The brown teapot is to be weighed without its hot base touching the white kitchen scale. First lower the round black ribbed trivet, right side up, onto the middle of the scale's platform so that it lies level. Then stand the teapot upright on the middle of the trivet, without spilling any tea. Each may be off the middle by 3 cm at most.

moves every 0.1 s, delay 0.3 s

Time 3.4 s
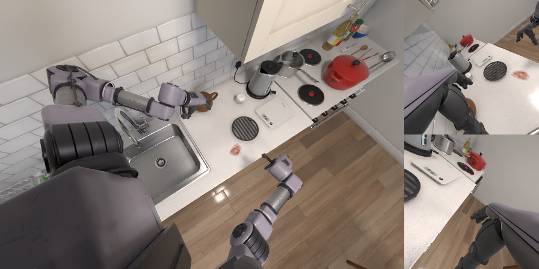C569 R602708290500600500585500553096t515488623i526605624m505606625r484606622l460602603e536634214 L493656342500600500415500447096t515512623i526395624m505394625r484394622l460398603e391593330

hold
Lm500502500
Lm500519499r501511501l500502501
Lm500544485r504542494l505524507
Li500501500m500554462r505563467l511553495
Lm500540457r503549448l512560467
Lm500517470r501521458l507537454
Li500499500m500504488r500503480l501509467
Lm500501494r500501493l499498485
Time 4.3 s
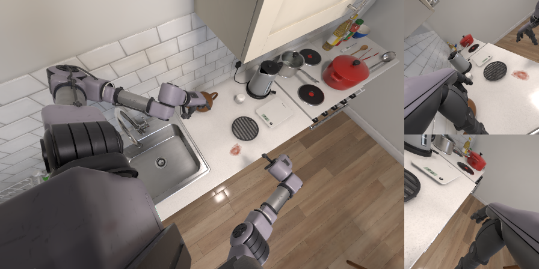C569 R602708290500600500585500553096t515488623i526605624m505606625r484606622l460602603e536634214 L493656342500600500415500447073t515512623i526396625m505452590r489458590l472453596e391593330

Lm500500495r500500495l500499494
Rm500498500
Rm500481499r501490501l500498501
Rm500456485r504458494l505476507
Rm500445462r505437467l511447495
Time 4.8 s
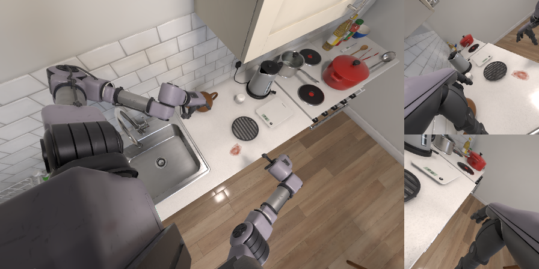C569 R602708290500600500585500553096t515488623i526605624m505606625r484606622l460602603e536634214 L493656342500600500415500447072t515512623i526395625m505457574r489460567l473463560e391593330

Ri500499500m500460457r503450447l512441467
Rm500484470r501479458l507463454
Rm500496488r500498478l501491467
Ri500501500m500499494r500500492l499502486
Rm500500495r500500496l500501494
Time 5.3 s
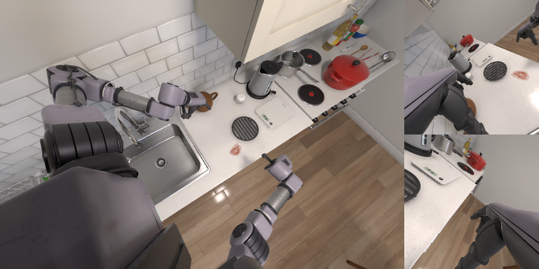C569 R602708290500600500585500553071t515488623i526604625m505544581r489539574l473537576e536634214 L493656342500600500415500447072t515512623i526395625m505457574r489460566l473463560e391593330

R501499500501500499500
R507497502502502497500
R515493505505504493500
R524486509510506487500
R529480511515506483500
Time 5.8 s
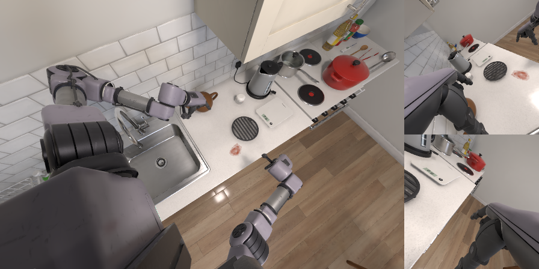C569 R603707291502600501586498552072t515488623i526605625m505544574r489540566l473538560e536634214 L493656342500600500415500447072t515512623i526395625m505457574r489460566l473463560e391593330

R530472516520505481500
R527465520523502480500
R520460523525498481500
R511458524527493483500
R500459524526488485500
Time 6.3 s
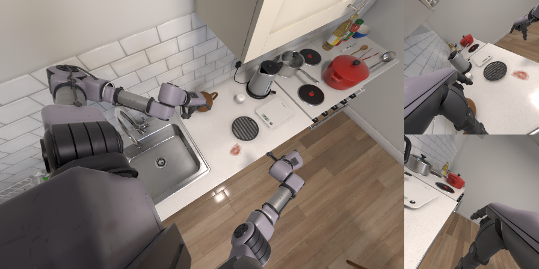C569 R620692301535587535581453535072t515488623i526605625m505544574r489540566l473538560e537633214 L493656342500600500415500447072t515512623i526395625m505457574r489460566l473463560e391593330

R491465521522484489500
R485470519519483492500
R482477515515483496500
R483485510510486498500
R488491506507490499500
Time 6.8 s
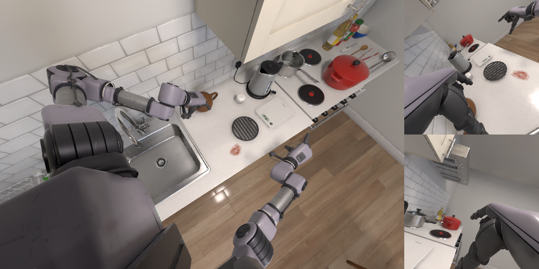C569 R618672314537558573562426527072t515488623i526605625m505544574r489540566l473538560e538633214 L493656342500600500415500447072t515512623i526395625m505457574r489460566l473463560e391593330

R494496502
R499498500501498500500
hold
R501500500500500500500
hold
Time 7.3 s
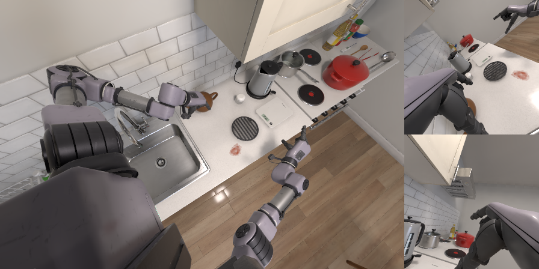C569 R612667317526549583556422528072t515488623i526605625m505544574r489540566l473538560e538633214 L493656342500600500415500447072t515512623i526395625m505457574r489460566l473463560e391593330

B500499504
R500500500 B499495515
B497489530
B496483545
B495479556
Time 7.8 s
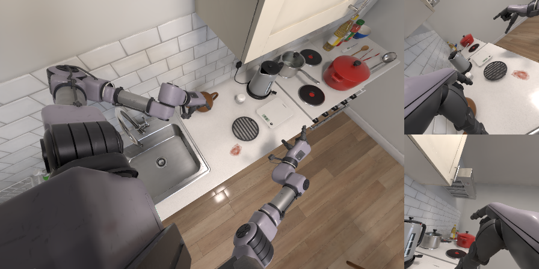C569 R613667317526548583556422528072t515488623i526605625m505544574r489540566l473538560e538633213 L493656343500600500415500447072t515512623i526395625m505457574r489460566l473463560e392593331

B495476563
B495474569
B495474568
B495476565
B496480555
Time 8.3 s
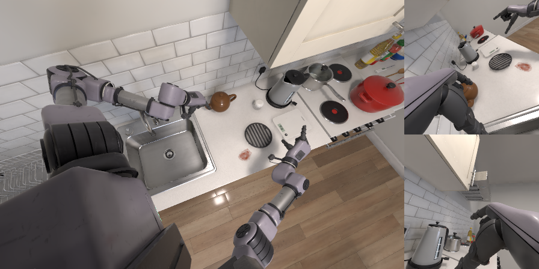C569 R612667317526549583556422528072t515488623i526605625m505544574r489540566l473538560e538633213 L493656342500600500415500447072t515512623i526395625m505457574r489460566l473463560e394593334

B497484545
B498489531
B499494515
hold
hold
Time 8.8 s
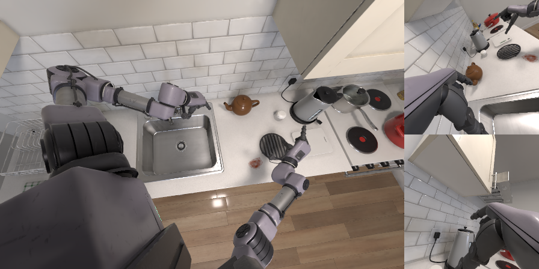C569 R612667317526549583556422528072t515488623i526605625m505544574r489540566l473538560e538633214 L493656342500600500415500447072t515512623i526395625m505457574r489460566l473463560e391593331

hold
hold
R499496502501496501500 L501500500e498515491
R498491505501491501500 L502500501e498533480
R498488506500487502500 L507500501500499499500e504551470
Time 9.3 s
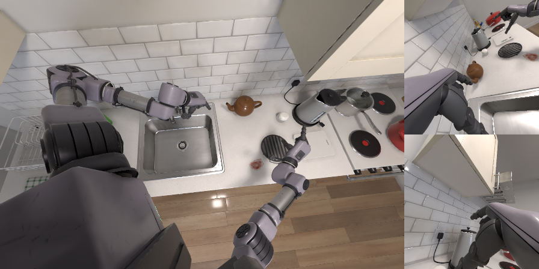C569 R612667317525548584556422528072t515488623i526605625m505544574r489540566l473538560e538633214 L493656342500600500415500447072t515512623i526395625m505457574r489460566l473463560e391593330

R497489506499485504500 L513500500499499499500e516566462
R498491503496485506500 L522500497497499498500
R500493500493486507500 L529500497497499497500
R502496498491489509500 L536500498496499497500
R504498495489491510500 L543500498495498497500
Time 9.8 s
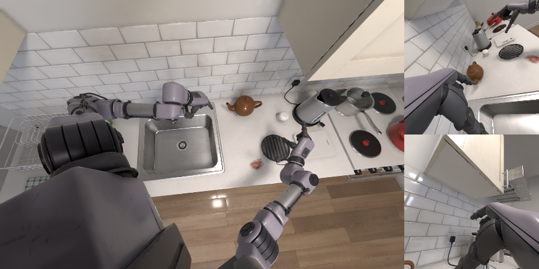C569 R610662320500552585552427544072t515488623i526605625m505544574r489540566l473538560e542629216 L501656342503600497416501446072t515512623i526395625m505457574r489460566l473463560e398622313

R507498493488493510500 L548499498495498497500
R508499491487496510500 L549500497495498496500
R510499489486499510500 L550500497494498496500
R511499488486501509500 L549500497495498496500
R513498487487502509500 L550500498495498496500
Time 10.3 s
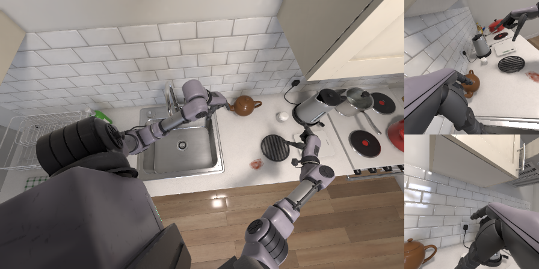C569 R612661316480566573556447564072t515488623i526605625m505544574r489540566l473538560e546625218 L523656341509599488417501444072t515512623i526395625m505457574r489460566l473463560e437646295

R514497486487504509500 L551500498494497495500
R514497486487506508500 L550499498495497495500
R513496487488507506500 L548500497495498496500
R514496486489507505500 L549501497495497496500
R514495487490508505500 L550501498495497495500
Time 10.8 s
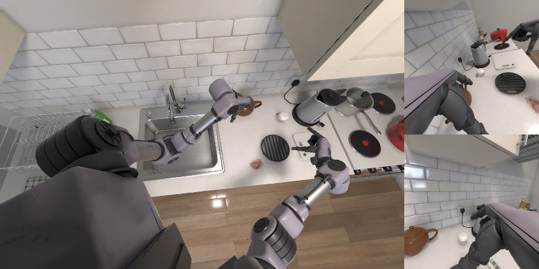C569 R619661307471579555568477569072t515488623i526605625m505544574r489540566l473538560e550621220 L554656339518596477420501440072t515512623i526395625m505457574r489460566l473463560e468645289

R513494487491508505500 L549500498494497495500
R511494489492508504500 L549500498494497495500
R511494490493508503500 L549501499495497495500
R509495491494507502500 L548501499495497495500
R507496493496505502500 L541501499496497496500
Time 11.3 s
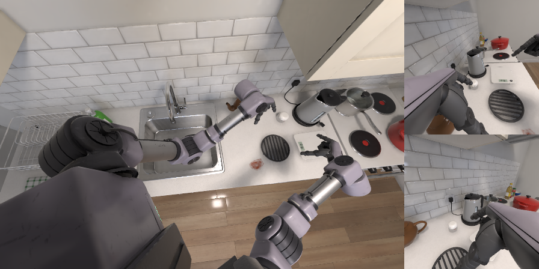C569 R626658301471584546578493562072t515488623i526605625m505544574r489540566l473538560e552618221 L580656338526591468422500437072t515512623i526395625m505457574r489460566l473463560e489636288

R505498495497504501500 L530501499497498497500
R502499497 L516501500
R500500499
L499501501500499499500
hold
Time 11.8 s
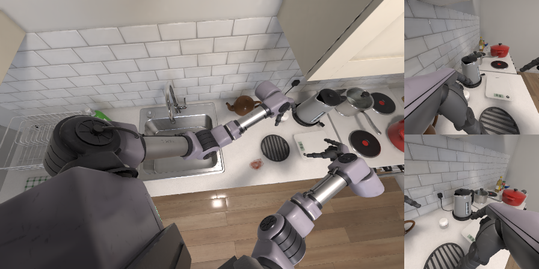C569 R630656297473587542584500554072t515488623i526605625m505544574r489540566l473538560e552617222 L599656337532587462424500435072t515512623i526395625m505457574r489460566l473463560e501626291

hold
R500502500 L500503501
R500507500e501506500 L500507501e500506501
R500512500e500512500 L499511500e500512500
R500515500e500517500 L499516500e500517500
